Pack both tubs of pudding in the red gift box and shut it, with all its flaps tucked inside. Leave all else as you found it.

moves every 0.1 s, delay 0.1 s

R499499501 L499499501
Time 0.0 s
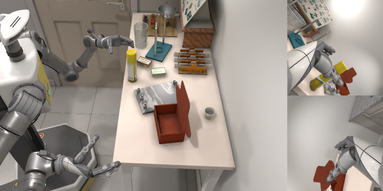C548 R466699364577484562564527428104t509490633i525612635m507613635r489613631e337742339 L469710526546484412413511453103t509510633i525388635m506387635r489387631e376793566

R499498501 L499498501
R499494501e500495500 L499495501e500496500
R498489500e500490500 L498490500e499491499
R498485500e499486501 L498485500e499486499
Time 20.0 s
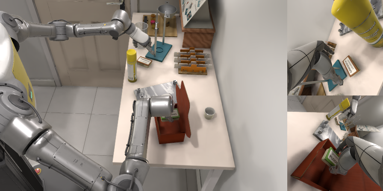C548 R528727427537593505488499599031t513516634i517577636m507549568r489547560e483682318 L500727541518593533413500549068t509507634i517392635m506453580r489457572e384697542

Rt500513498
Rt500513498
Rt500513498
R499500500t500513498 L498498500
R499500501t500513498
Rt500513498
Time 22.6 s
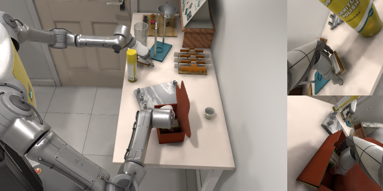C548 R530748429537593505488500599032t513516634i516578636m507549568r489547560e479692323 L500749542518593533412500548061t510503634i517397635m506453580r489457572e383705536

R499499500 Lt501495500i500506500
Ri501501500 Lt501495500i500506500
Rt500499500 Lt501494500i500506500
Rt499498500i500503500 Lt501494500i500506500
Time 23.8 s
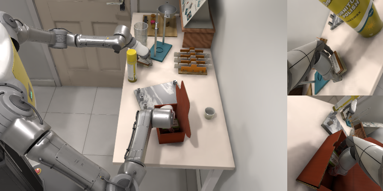C548 R530748429537593505488500599040t512512634i516589636m507547580r489543571e479692323 L500749542518593533412500548049t511495634i517406636m507453574r489457566e383705536

L499498499t500487500m500500497r500499497
R499495499 L499494499t500487500m500500497r500499497
R499490499 L499487499500501500500t499487500m500500497r500499497
R498480499 L500477498500502500500t499487500m500499497r500499497
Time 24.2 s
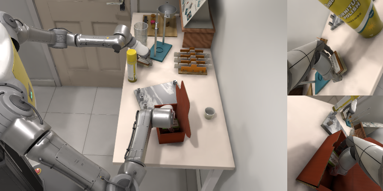C548 R530745429537593505488500599040t512512634i516589636m507547580r489543571e480691323 L500746542518593533413500549049t511495634i517406636m507453570r489455562e383704537

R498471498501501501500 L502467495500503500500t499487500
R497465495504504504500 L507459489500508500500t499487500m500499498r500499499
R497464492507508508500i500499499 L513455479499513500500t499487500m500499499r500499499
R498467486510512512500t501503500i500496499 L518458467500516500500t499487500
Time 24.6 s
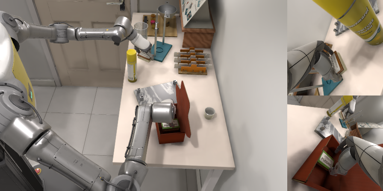C548 R529731427531595509497492600039t512512634i516588635m507547580r489543571e481686318 L505729535523593530420500560050t511495634i517406636m507451568r489454560e387697541

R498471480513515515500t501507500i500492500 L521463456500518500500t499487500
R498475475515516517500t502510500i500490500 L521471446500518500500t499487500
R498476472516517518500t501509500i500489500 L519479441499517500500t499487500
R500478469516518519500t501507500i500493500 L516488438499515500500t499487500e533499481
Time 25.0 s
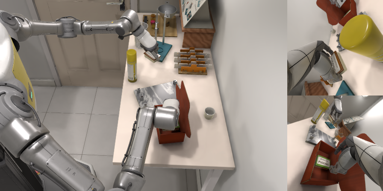C548 R528720417510596525526473593023t514523634i516577635m507546580r489543571e475683306 L514718512530593523438500579050t511495634i517406636m507451568r489454560e400691539

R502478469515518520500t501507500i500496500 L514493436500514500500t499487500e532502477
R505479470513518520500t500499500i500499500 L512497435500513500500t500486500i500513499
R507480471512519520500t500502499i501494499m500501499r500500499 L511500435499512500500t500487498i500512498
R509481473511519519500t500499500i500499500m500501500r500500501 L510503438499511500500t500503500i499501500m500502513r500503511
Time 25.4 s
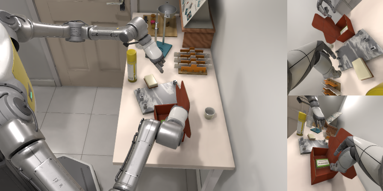C548 R530712404492590544558469575018t515526633i517572635m507547579r489543571e467680295 L519718484533593517454500589023t514478633i517424634m507451568r489454560e413691529

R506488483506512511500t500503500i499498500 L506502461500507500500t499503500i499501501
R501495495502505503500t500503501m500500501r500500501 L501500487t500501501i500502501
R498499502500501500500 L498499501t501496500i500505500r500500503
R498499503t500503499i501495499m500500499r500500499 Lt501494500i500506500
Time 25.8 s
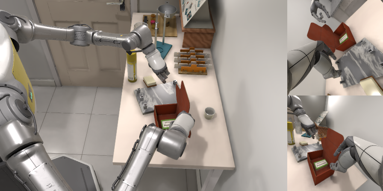C548 R531710402490587548566470569016t515528634i516572635m507547580r489543572e464679292 L521718477534593517458499591024t514480634i517425636m507453580r489457571e417692525

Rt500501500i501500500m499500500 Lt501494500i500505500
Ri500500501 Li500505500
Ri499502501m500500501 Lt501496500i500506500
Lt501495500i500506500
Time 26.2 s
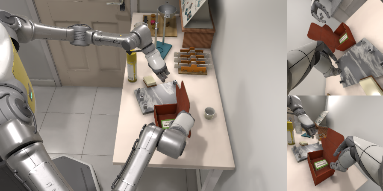C548 R531710402490587548566470569015t515529634i516572636m507547580r489543571e464679292 L521718477534593516458499591014t515474634i517432636m507453580r489457571e417692525

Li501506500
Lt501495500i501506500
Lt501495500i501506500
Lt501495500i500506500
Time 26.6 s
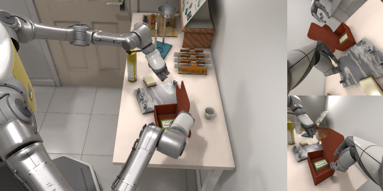C548 R531710402490587548566470569015t515529634i516572636m507547580r489543571e464679292 L521718477534593516458499591005t516468634i518439636m507453581r489457571e417692525

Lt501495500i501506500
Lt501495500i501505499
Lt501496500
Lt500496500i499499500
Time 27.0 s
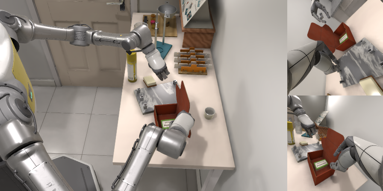C548 R531710402490587548566470569015t515529634i516572636m507547580r489543571e464679292 L521718477534593516458499591000t516462634i519445635m507453581r489457571e417692525

L498499502499500502500t500501500i498490500
L498499504496499505500t499506500i498487500
L497498507493497510500t499509500i499486500
L496498510490495515500t498511500i499487500
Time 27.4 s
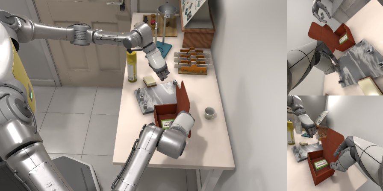C548 R531710402490587548566470569015t515529634i516572636m507547580r489543571e464679292 L520718479523597510455501589009t516468634i517431635m507453581r489457571e418690525

L495497511489493519500t498511500i499488500
L495497512489490522500t498511500i499489500
L495498512490487522500t498511500i500489500
L496498512493484521500t498511500i500489500
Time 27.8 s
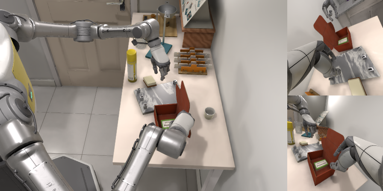C548 R531710402490587548566470569015t515529634i516572636m507547580r489543571e464679292 L517718483491600496441498581030t513482634i516416635m507453581r489457571e424684524

L496499511497481520500t498511500i500489500
L495500510500479518500t498509499i500491500
L495501509504477515500
L495502509506476512500
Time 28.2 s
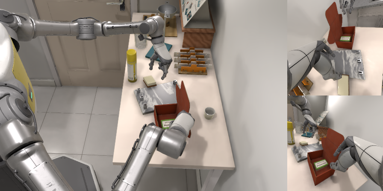C548 R531710402490587548566470569015t515529634i516572636m507547580r489543571e464679292 L515719487469595491421479558045t512492634i516406635m507453581r489457571e426681523

L495503508509476509500
L495505508511476505500
L495505508514477501500
L493506507516478497500
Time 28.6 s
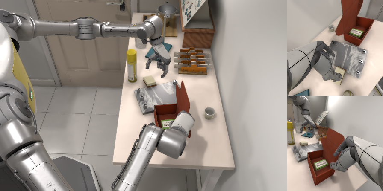C548 R531710402490587548566470569015t515529634i516572636m507547580r489543571e464679292 L513721490465593494409468527046t512492633i516406635m507453581r489457571e425682524

L493506506517479493500
L493507506518481489500
L492507505519484487500
L492507503520486486500
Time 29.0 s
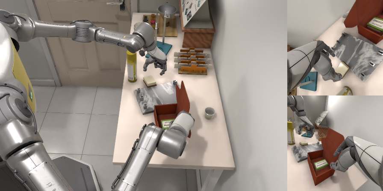C548 R531710402490587548566470569015t515529634i516572636m507547580r489543571e464679292 L511724494481597514402482489046t512492633i516406635m507453581r489457571e419688526

L493507501519487488500
L494506500518488490500
L496504500515490493500
L497502500511493496500
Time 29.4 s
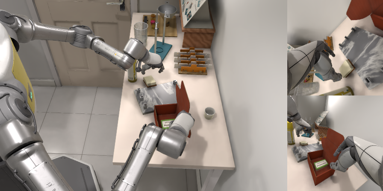C548 R531710402490587548566470569015t515529634i516572636m507547580r489543571e464679292 L510726494490594532404499472046t512492633i516406635m507453581r489457571e419693522

L498501500506496498500
hold
hold
L498499501
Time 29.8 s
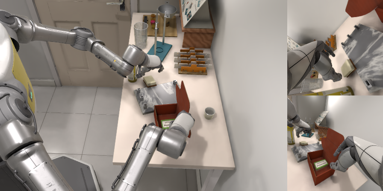C548 R531710402490587548566470569015t515529634i516572636m507547580r489543571e464679292 L509727495490592537405502469046t512492633i516406635m507453581r489457571e420693521

hold
hold
L498499502
hold
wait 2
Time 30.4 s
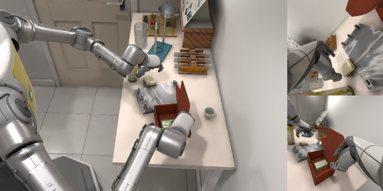C548 R531710402490587548566470569015t515529634i516572636m507547580r489543571e464679292 L509726495490592537405502469046t512492633i516406635m507453581r489457571e419693521

L499505501t500498500i500501500
L498511501i500502500
L497519502499500501500
L497524502i500501500
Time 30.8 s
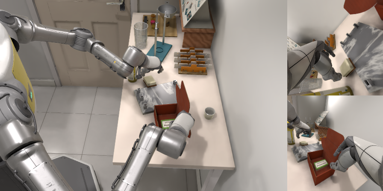C548 R531710402490587548566470569015t515529634i516572636m507547580r489543571e464679292 L509733495489593536405501469044t512491633i516407635m507453581r489457571e418695520

L498525502499501501500e496506498
L498522502e497504499
L498518502
L498515501
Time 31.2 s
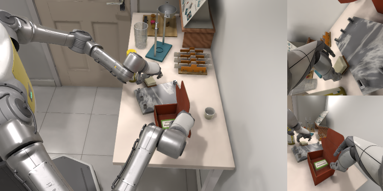C548 R531710402490587548566470569015t515529634i516572636m507547580r489543571e464679292 L509742496489593536405500470043t512490633i516407635m507453581r489457571e416698520

L499511501
L499507501
L498503500
hold
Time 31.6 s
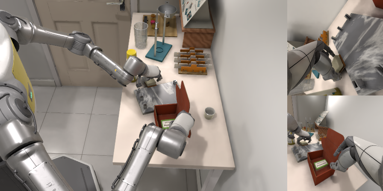C548 R531710402490587548566470569015t515529634i516572636m507547580r489543571e464679292 L509745496489593536405500470043t512490633i516407635m507453581r489457571e415699519

hold
L499499501t500499500i500502500
Lt501496500i500505500
Li500505500
Lt501496500i500505500
Lt500497501i500505500
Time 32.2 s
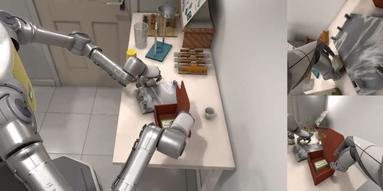C548 R531710402490587548566470569015t515529634i516572636m507547580r489543571e464679292 L509745496489593536405500470038t512487633i516412635m507453581r489457571e415699519

Li500505500
Lt500498500i500505500
Li500505500
Lt500498500i500505500
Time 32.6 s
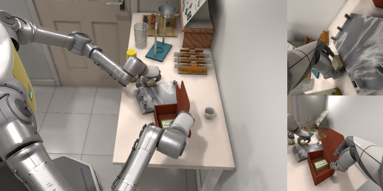C548 R531710402490587548566470569015t515529634i516572636m507547580r489543571e464679292 L509745496489593536405500470031t513484634i516419635m507453581r489457571e415699519

Lt500497500i500505500
Lt500499500i500501500
Lt500494499i501506499m500500498r500500499
Lt500488499i501511498m500500496r500500497
Lt501486498i502514497
Lt500486498m500500496r500500497
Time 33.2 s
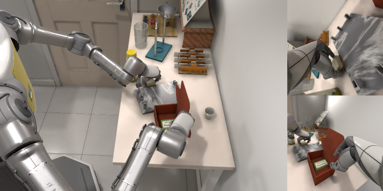C548 R531710402490587548566470569015t515529634i516572636m507547580r489543571e464679292 L509745496489593536405500470028t513482634i516422635m507453577r489457569e415699519

Lt501485498i502515497m500500497r500500497
Lt501485498i501515497m500500497r500500497
Lt501485498m500500497r500500497
Lt501485498m500500497r500499497
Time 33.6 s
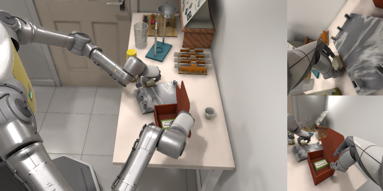C548 R531710402490587548566470569015t515529634i516572636m507547580r489543571e464679292 L509745496489593536405500470028t513482634i516423635m507453573r489457565e415699519

R498499501i500501500 Lt501485498m500500497r500499497
R496500504501500502500t499496500i500504500 L499495500t501485498m500500497r500499497
R494501508502500504500t499493500i500507500 L499489500t501485498m500499497r500499498
R491502514504501506500t498490500i500510500 L499482500499500499500t501484497r500499498
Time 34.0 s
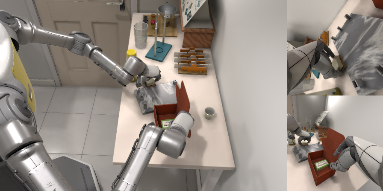C548 R530710403487586549567471569020t514526634i516576636m507547580r489543571e464680293 L509743496489593536405500470028t513482634i516423635m507453569r489455562e415699519

R488504519506502508500t498489500i500511500 L499476500497501498500t501484497m500499498r500499499
R486506524507502510500t498489500i500511500 L499471497493502495500t501485498m500499499r500498499
R485506527508503511500t498489499i500511499 L499470493489503491500t501485498
R486504529508504511500t499492499i500508499 L498471489484505487500t501485498e483502515
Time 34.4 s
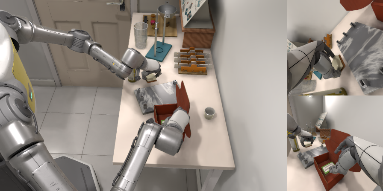C548 R524713415476577559574475563043t512511634i516592635m507547580r489543571e465688298 L509731493500597524404506473028t513482634i516423635m507451568r489453560e413698523

R487503529508505509500t499495500 L497473486480505484500t501485498e476507515
R489501530508505507500i500502500 L496474482478505483500t501485498
R491499530508506506500 L494476480477504482500t501485498
R493497530508506504500 L493478479477504482500t501485498
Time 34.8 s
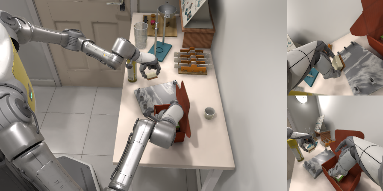C548 R521713428473567570581476554048t511507634i516595635m507547580r489543571e463700307 L509720484525596491406522475028t513482634i516423635m507451568r489453560e402703528

R493495530508506502500 L493480479477504483500t501485498
R493492530509505500500 L493481479477503483500t501485498
R491489528511505499500 L492482479476503483500t501485498
R488486524512503498500 L492482479476502483500t501485498e472528480
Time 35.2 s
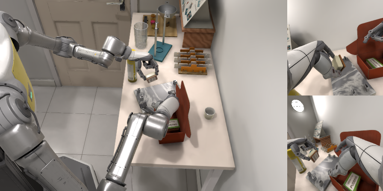C548 R518710439478558579584471545048t511507634i516595635m507547580r489543571e458713319 L507713475543582463410533471028t513482634i516423635m507451568r489453560e389714524

R484484519512500497500 L491482479476502484500t501485498
R483484512510498497500 L490483479477502485500t501485498
R483485507509497498500 L489484480480502487500t501485497
R485487504507497499500 L491487484485501491500t501485497
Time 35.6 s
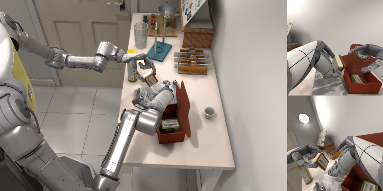C548 R512702446478546586582461542048t511507634i516595635m507547580r489543571e453718323 L504704465556555438417541461028t513482634i516423635m507451568r489453560e379725512

R490492501504497499500 L493490489490500494500t501485498
R495496500 L496494495494500497500t500485498
Lt500485498
Lt500484498
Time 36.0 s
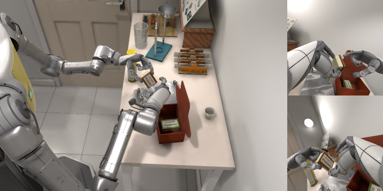C548 R510700446476543587581459542048t511507634i516595635m507547580r489543571e453718322 L503701462559546433419541457029t513482634i516423635m507451568r489453560e377728507

R498499501 Lt500484498
Lt500484498
Lt500484497
Lt500484497
L499499499t500485497
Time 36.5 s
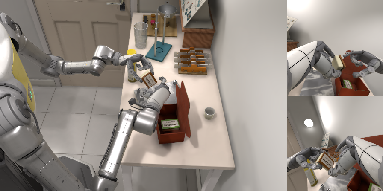C548 R509700446476543587581459542048t511507634i516595635m507547580r489543571e453718323 L503701462559546433419541457028t513482634i516423635m507451568r489453560e377728507

Lt500485498
L499499499t500485498
Lt500485498
Lt500484498
Lt500484498
R499500502 Lt500484497
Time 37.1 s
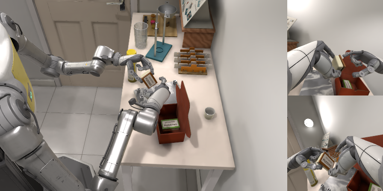C548 R509700446476543587581459542048t511507634i516595635m507547580r489543571e453718323 L503701462559546433419541457028t513482634i516423635m507451568r489453560e377728507

R498501506500499500500 Lt500484497
R497504512 Lt500485497
R497507518499498500500 Lt500485498
R496508520 Lt500485498
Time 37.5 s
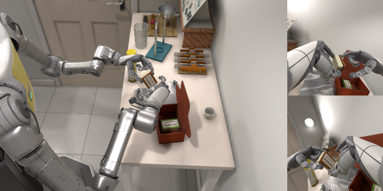C548 R509703452474543586580459544048t511507634i516595635m507547580r489543571e455719326 L503701462559546433419541457028t513482634i516423635m507451568r489453560e377728507

R495506517499499500500 Lt500485498
R495506514 Lt500484498
R494505513 Lt500484497
R495504510 Lt500484497
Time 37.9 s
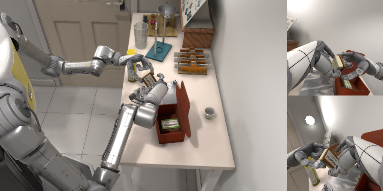C548 R507706458474544586580460545048t511507634i516595635m507547580r489543571e454721332 L503701462559546433419541457028t513482634i516423635m507451568r489453560e377728507

R496503507 Lt500485497
R498502504 Lt500485498
Lt500485498
Lt500485498
